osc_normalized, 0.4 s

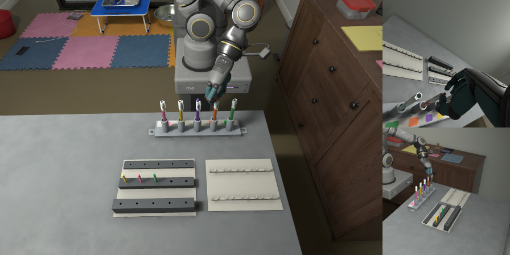R 385 30 144, 8 -6 -100, 77 -63 10, 6, tips 15 26 90, 15 53 92, 5 36 62. Base. Camera 839 -30 602, -62 -1 -79, 0 100 -2

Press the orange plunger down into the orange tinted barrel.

[0.004, 0.003, 0.020, 0.000, 0.000, 0.000, 0.84, 0.000, 0.000, 0.000, 0.000, 0.000, 0.000, 0.000, 0.000, 0.000, 0.000, 0.000, 0.000]
